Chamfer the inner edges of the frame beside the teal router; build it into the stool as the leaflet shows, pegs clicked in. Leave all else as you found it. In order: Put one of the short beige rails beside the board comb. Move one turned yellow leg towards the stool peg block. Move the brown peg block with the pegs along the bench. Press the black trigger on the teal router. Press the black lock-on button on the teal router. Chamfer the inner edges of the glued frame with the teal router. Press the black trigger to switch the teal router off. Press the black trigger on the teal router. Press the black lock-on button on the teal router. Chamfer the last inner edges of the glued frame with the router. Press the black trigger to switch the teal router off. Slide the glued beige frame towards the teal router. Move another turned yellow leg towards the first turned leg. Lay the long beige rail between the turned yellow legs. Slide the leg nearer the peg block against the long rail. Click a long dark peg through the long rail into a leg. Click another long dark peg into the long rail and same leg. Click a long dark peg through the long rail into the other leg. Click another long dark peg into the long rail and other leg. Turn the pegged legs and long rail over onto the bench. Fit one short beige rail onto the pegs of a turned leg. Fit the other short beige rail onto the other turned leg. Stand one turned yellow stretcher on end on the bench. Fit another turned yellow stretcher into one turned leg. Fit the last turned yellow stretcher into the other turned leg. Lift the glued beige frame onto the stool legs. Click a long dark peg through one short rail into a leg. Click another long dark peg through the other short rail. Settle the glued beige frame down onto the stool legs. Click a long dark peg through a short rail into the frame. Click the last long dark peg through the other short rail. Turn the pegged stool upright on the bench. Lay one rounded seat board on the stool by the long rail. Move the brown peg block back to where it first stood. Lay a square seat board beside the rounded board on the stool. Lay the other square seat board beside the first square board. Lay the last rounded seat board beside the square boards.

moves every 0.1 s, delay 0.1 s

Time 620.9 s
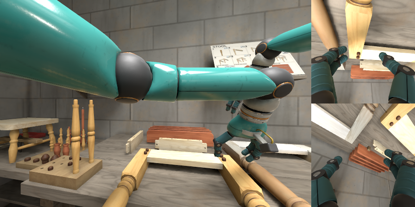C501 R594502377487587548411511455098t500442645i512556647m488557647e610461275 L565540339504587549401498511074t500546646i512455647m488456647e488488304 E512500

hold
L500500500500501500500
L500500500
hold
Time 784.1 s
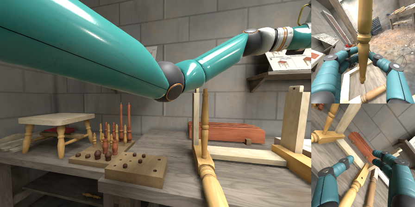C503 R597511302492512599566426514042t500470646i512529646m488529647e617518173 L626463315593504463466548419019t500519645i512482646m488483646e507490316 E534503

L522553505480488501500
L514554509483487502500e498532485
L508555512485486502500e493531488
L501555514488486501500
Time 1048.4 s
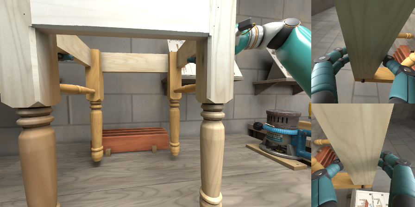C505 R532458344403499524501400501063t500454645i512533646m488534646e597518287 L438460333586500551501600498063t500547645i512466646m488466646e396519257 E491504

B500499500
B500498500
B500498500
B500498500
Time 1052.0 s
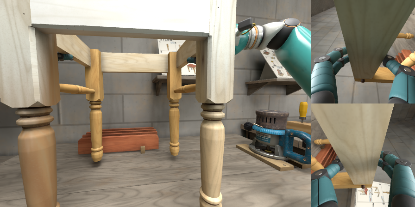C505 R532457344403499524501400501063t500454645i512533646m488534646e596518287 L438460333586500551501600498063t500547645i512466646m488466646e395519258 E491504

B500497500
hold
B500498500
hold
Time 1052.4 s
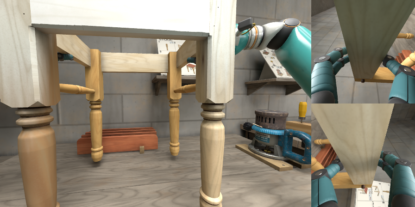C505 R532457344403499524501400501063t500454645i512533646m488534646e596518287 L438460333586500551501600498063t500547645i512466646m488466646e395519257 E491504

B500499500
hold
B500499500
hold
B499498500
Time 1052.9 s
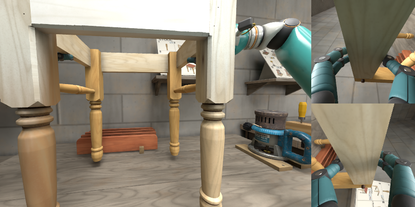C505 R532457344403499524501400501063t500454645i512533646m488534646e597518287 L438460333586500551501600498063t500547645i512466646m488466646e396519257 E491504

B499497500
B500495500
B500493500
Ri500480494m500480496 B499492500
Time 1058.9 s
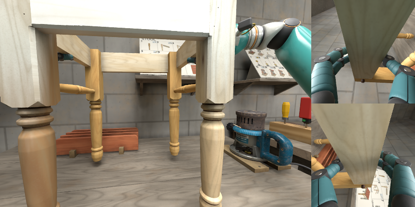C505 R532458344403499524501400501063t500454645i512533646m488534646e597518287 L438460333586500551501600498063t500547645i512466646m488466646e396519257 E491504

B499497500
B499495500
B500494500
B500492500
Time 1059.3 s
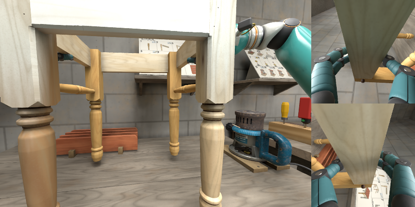C505 R532457344403499524501400501063t500454645i512533646m488534646e596518287 L438460333586500551501600498063t500547645i512466646m488466646e395519258 E491504

B499491500
B499491501
B499491501
B499491500
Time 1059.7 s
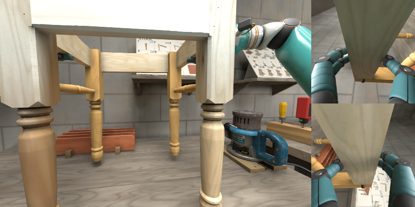C505 R532457344403499524501400501063t500454645i512533646m488534646e596518287 L438460333586500551501600498063t500547645i512466646m488466646e395519258 E491504

B499491500
B500493500
B500494500
Rt500538492i500479493 B500496500
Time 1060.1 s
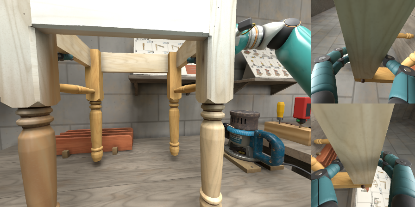C505 R532458344403499524501400501063t500454645i512533646m488534646e596518287 L438460333586500551501600498063t500547645i512466646m488466646e395519257 E491504

hold
hold
hold
B499499500
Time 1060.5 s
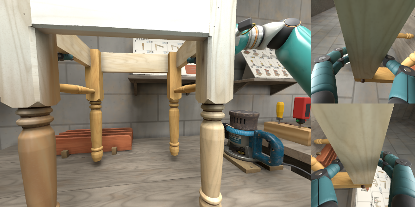C505 R532458344403499524501400501063t500454645i512533646m488534646e597518287 L438460333586500551501600498063t500547645i512466646m488466646e396519257 E491504

hold
B500498500
B500498500
B500498500
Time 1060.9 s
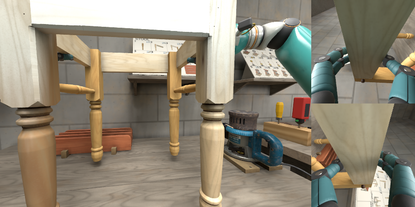C505 R532457344403499524501400501063t500454645i512533646m488534646e596518287 L438460333586500551501600498063t500547645i512466646m488466646e396519258 E491504

B500497500
B500497500
B500497500
B500497500
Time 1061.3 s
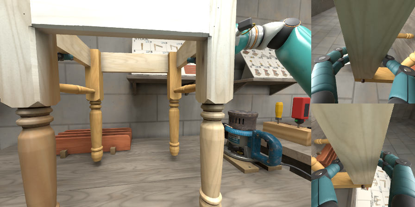C505 R532458344403499524501400501063t500454645i512533646m488534646e596518287 L438460333586500551501600498063t500547645i512466646m488466646e395519257 E491504

B499496500
B499496500
B500496500
B500496500
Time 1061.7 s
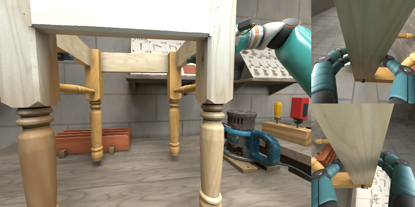C505 R532457344403499524501400501063t500454645i512533646m488534646e596518287 L438460333586500551501600498063t500547645i512466646m488466646e395519258 E491504

B500495500
B499495500
B499495500
B500495500
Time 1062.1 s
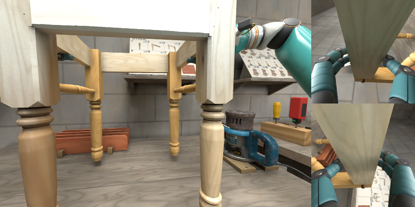C505 R532458344403499524501400501063t500454645i512533646m488534646e596518287 L438460333586500551501600498063t500547645i512466646m488466646e395519257 E491504

B500495500
B499495500
B499495500
B500495500
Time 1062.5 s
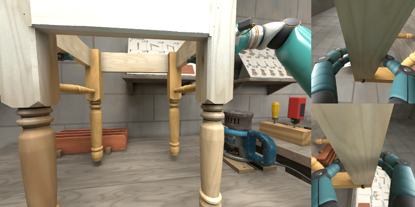C505 R532458344403499524501400501063t500454645i512533646m488534646e596518286 L438460333586500551501600498063t500547645i512466646m488466646e395519257 E491504

B500495500
B500494500
B499494500
B499495500
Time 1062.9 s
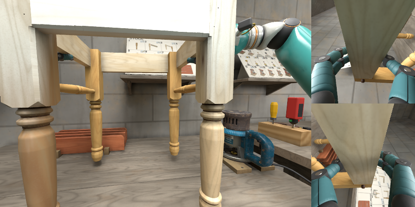C505 R532458344403499524501400501063t500454645i512533646m488534646e596518286 L438460333586500551501600498063t500547645i512466646m488466646e395519257 E491504

B499495500
B500495500
B500495500
B500495500
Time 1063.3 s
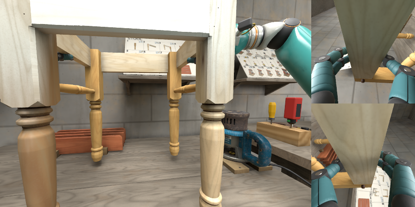C505 R532457344403499524501400501063t500454645i512533646m488534646e596518287 L438460333586500551501600498063t500547645i512466646m488466646e395519257 E491504

B500496500
B499496500
B499496500
B500496500
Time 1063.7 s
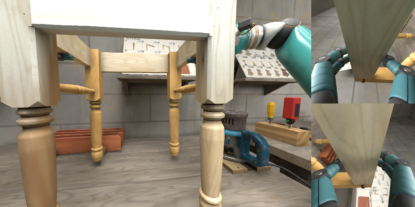C505 R532458344403499524501400501063t500454645i512533646m488534646e597518287 L438460333586500551501600498063t500547645i512466646m488466646e396519257 E491504

B500496500
B500496500
B500497500
B500498500
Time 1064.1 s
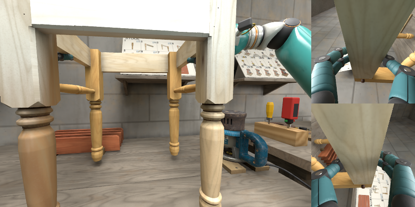C505 R532458344403499524501400501063t500454645i512533646m488534646e596518287 L438460333586500551501600498063t500547645i512466646m488466646e396519257 E491504

B499498500
B499498500
B500498500
hold
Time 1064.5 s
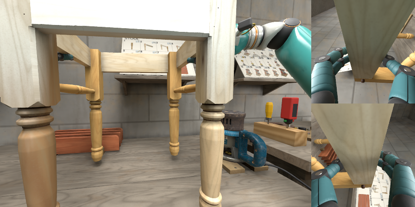C505 R532457344403499524501400501063t500454645i512533646m488534646e597518287 L438460333586500551501600498063t500547645i512466646m488466646e396519258 E491504

B500499500
hold
hold
B500497500
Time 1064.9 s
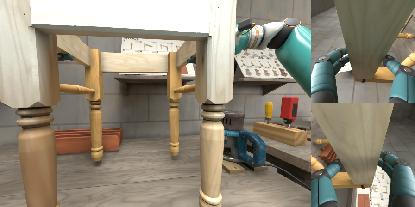C505 R532458344403499524501400501063t500454645i512533646m488534646e597518287 L438460333586500551501600498063t500547645i512466646m488466646e396519258 E491504

B499490500
B498481500
B498476500
B498474500
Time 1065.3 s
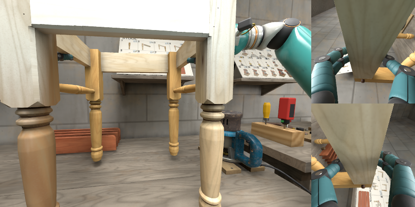C505 R532457344403499524501400501063t500453645i512532646m488534646e596518286 L438460333586499551502600498063t500547645i512466646m488466646e395519257 E491504

B498478500
B499485501
hold
hold
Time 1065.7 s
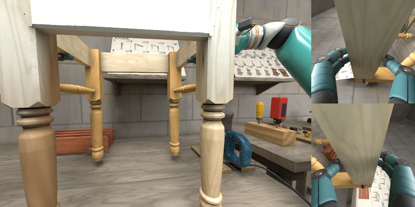C505 R533458344403499524501400501063t500453645i512532646m488534646e596518286 L439460333586500551501600498063t500547645i512466646m488466646e395519257 E491504

hold
hold
hold
hold
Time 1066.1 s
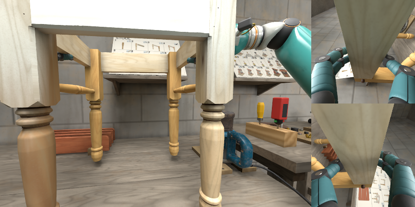C505 R532458344403499524501400501063t500453645i512532646m488534646e597518287 L438460333586500551501600498063t500547645i512466646m488466646e396519257 E491504

hold
hold
R505501499501500500500 L505500498501500500500
R510505499 L510503498
R514508500501499502500 L514507499501500501500
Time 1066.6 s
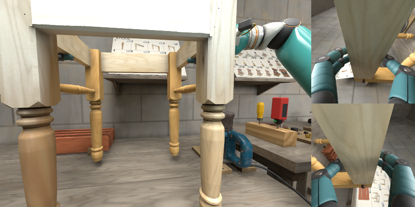C505 R533458344403500524501400501063t500453645i512532646m488534646e597519286 L439460333586500551501600498063t500547645i512466646m488466646e396519257 E491504

R514509499 L514507499502499501500
R510507499502499501500 L510506498
R504503498 L504503498
R500502498 L501502498
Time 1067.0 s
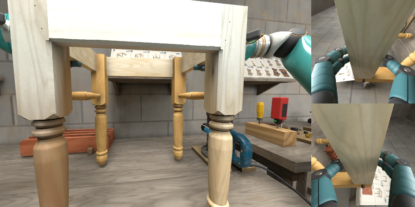C505 R538463345403499524502400500063t500453645i512532646m488534646e598522283 L445465333586501551500600499063t500547645i512466646m488466646e398523256 E491504

R500503498 L500503498
R500503498 L500503498
R500503498 L500503498
R500502498 L500502498
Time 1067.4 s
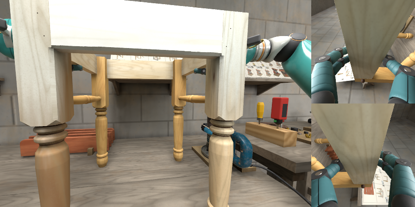C505 R539466345403499524502400500063t500453645i512532646m488534646e598523282 L445468333586501551500600499063t500547645i512466646m488466646e399524255 E491504

R500500498 L500501499
R500500498500499501500
hold
hold
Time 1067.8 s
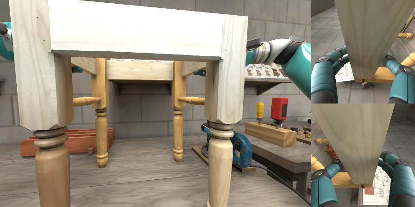C505 R539467345403498524502400500063t500454645i512533646m488534646e598524281 L445469333586500551500600500063t500547645i512466646m488466646e399525255 E491504

hold
R500501499t500519498i500489497m500489498 L500502500t500481498i500512498m500511498
R500500499t500499500i500499500m500499500 L500501500t500501500i500501500m500501500
Rt500498500i500501500m500501500 Lt500502500i500499500m500499500
Rt500497500i500502500m500502500 L500500500t500503500i500498500m500498500
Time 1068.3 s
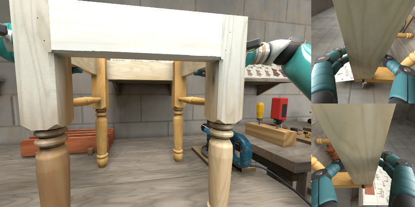C504 R539467345403498524502400500066t500453645i512535646m488536646e598524281 L445469333586500551500600500066t500547645i512464646m488464646e399526255 E491504

Rt500497500i500503500m500503500 Lt500503500i500497500m500497500
R500500500500500500500t500493500i500512500m500512500 Lt500507500i500489500m500489500
Rt500485500i500521500m500519500 Lt500514500i500479500m500480500
Rt500490500i500518500 Lt500510500i500483500m500483500
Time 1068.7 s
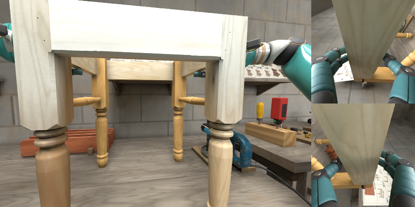C504 R539467345403498523502400500079t500447645i512542647m488543647e597524281 L445469333586500551500600500079t500553645i512457647m488457646e399526255 E491504

Rt500497500m500510500 Lt500503501
hold
hold
Rt500501500 Lt500499500
hold
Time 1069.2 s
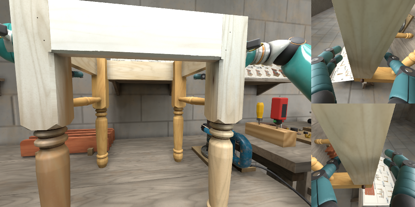C504 R539468345403498523502400500098t500442645i512557646m488557647e597525281 L445469333586500551500600500098t500558646i512443647m488443646e399526255 E491504

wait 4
R500499500 L500499500
hold
R500499500 L500499500
hold
R500499500 L500499500
R504499499500503500500 L495499498500499500500
R512499498500509500500 L487499494500496500500
R518500498500513500500 L481500490500493500500
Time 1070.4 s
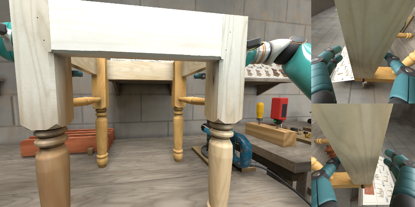C504 R539467345403498525502400499098t500442645i512557646m488557647e598525281 L444469333585500552500600500098t500558646i512443647m488443646e399525254 E491504

R521500497500515500500 L479500489500493500500
R520500498500515500500 L480500491500494500500
R516500498500512500500 L484500493500495500500
R511500499500507500500 L490500496500497500500
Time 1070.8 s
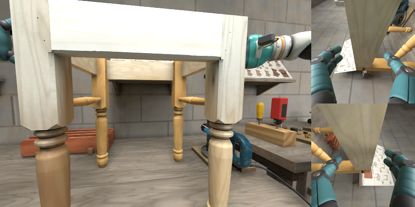C504 R548467344411498545502400499098t500442645i512557646m488557647e604528273 L435469329580500560500600500098t500558646i512443647m488443646e395527248 E491504

hold
hold
hold
hold
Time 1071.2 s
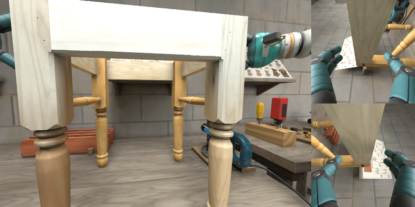C504 R551467344414498551502400499098t500442645i512557646m488557647e605529270 L432469328578500562500600500098t500558646i512443647m488443646e394527246 E491504

hold
R499500500
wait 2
R500499499
hold
R500498500501501500500t500505500i500495500m500496500 L498501500499499500500t500496500i500504500m500505500
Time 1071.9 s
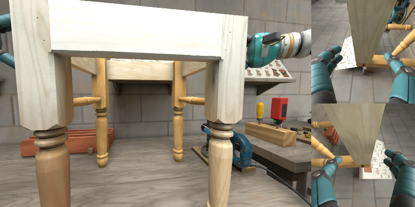C504 R550467344414498550502400499098t500442645i512557646m488557647e605529271 L432469328578500562500600500098t500558646i512443647m488443646e394527246 E491504

R501491499505502501500t500513500i500488500m500488500 L490504498494495500500t500488500i500512500m500513500
R503482496509503502500i500488500 L480508495488491500500i500512500
R504474494513505502500i500488500m500488500 L470512493482487500500t500491500i500512500m500512500
R504468494515506502500t500504500i500488500m500488500 L464515493478485501500i500512500m500512500e475485480
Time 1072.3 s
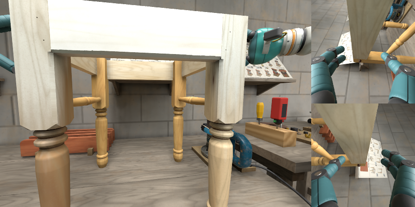C504 R551463343415493553503400492079t500452645i512547646m488548647e605529271 L428471327573506568500600490079t500549646i512452647m488453646e390526242 E491504

R503466493516506502500t500504500i500488500m500488500 L462517493476484501500t500496500i500512500m500512500e475480481
R502467492516506503500t500506500i500488500m500488500 L463517494475483501500t500495500i500512500m500512500e476477482
R499468490517507503500t500508500i500495500m500494500 L464518494475483501500t500492500i500512500m500512500
R495471488516506502500t500512500i500495500m500495500 L464519495476484501500t500489500i500512500m500512500
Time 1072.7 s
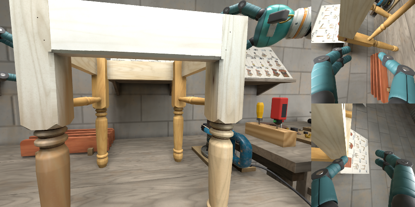C504 R553448339421478557504405468060t500457645i512534647m488534647e602528274 L411479324555533576506590457060t500543646i512466647m488466646e379518234 E491504

R490473486509498501500t500508500i500499500m500499500e493494513 L462523497476483501500t500488500i500505500m500505500
R487476484503491500500t500506499i500492499m500492499 L460525498476483501500t500488500i500505500m500505500
R484478482500488500500t500502500i500497500m500497500 L460528499475483501500t500498500i500501500m500501500
R482481481499487499500t500506499i500496499m500495499 L462530500476484501500t500493498i500509498m500508498
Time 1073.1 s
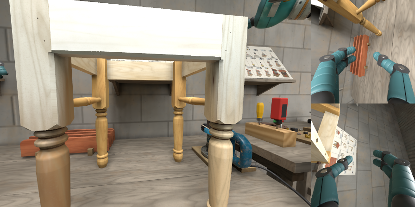C504 R549436333421468552506411455045t500467645i512529646m488530647e600525279 L394489323536561571520569430038t500530646i512475647m488476646e372507229 E491504

R479482479499486499500t500516497i500490498m500490498 L463530501476484501500t500496500i500502500m500501500
R476482478498486499500t500501500i500499500m500499500 L462531501476484502500t500493498i500504499m500504499
R476482478499487499500t500497501i500503501m500504501 L462531502476483502500t500486496i500509498m500509498
R476483477499487499500 L462532502476483501500t500499500i500500501m500500501
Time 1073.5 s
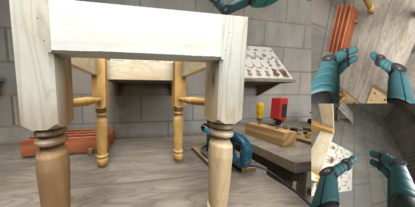C504 R539427323411470535514410459027t500478643i512522645m488522645e600517286 L376504322520584550539540417028t500525645i512480646m488480646e369496232 E491504

R475483477499486499500 L462532502476483501500t500502502i500496501m500496501
R476483477499487499500 L463531502477484502500e509481533
R480486482499489499500i500501500 L469525502481487502500e511483532
R486489486500492499500 L477518502486490501500e512488528
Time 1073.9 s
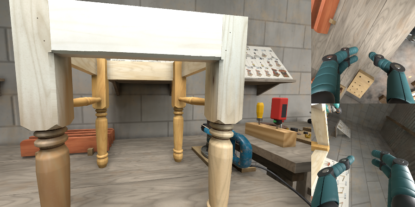C504 R528420313406472517521409463040t500471645i512527646m488528647e596509293 L359518322510598519560510420026t500522645i512480646m488480646e371488244 E491504

R493494492500496500500 L489510502492495501500
R498498498
L500500500
hold
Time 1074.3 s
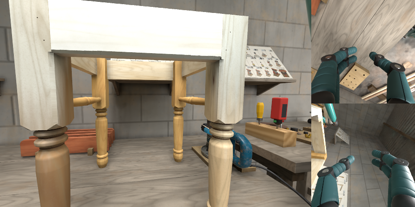C504 R524417309404472510523409465040t500471645i512528646m488528647e594506296 L352523322507600506567500426028t500523646i512478646m488478646e375485252 E491504

hold
B500503497
B500507491
B500511484
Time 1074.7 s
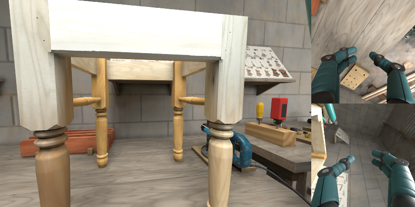C504 R524417309405472510523409465040t500471645i512528646m488528647e593506296 L352523322507600506567500426028t500523646i512478646m488478646e374485251 E491504

B500516479
B500520473
B500524468
B500527464
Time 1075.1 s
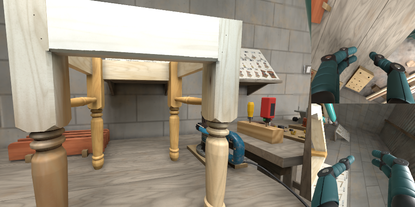C504 R524417309404472510523409465040t500471645i512528646m488528647e594506296 L352523322507600507567500426028t500523646i512478646m488478646e374485252 E491504

L500500500 B501530459
B501532456
B501534454
B501536452
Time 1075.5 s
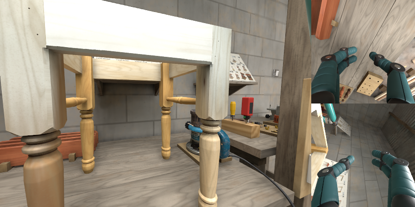C504 R524417309404472510523409465040t500471645i512528646m488528647e594506296 L352523322507600507567500426028t500523646i512478646m488478646e375485252 E491504

B501537450
B501536450
B501536450
B500535452
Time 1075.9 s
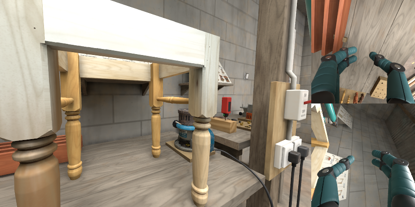C504 R524417309404472510523409465040t500471645i512528646m488528647e594506296 L352523322507600506567500426028t500523646i512478646m488478646e375485252 E491504

B500533455
B501532457
B501529461
B500525466
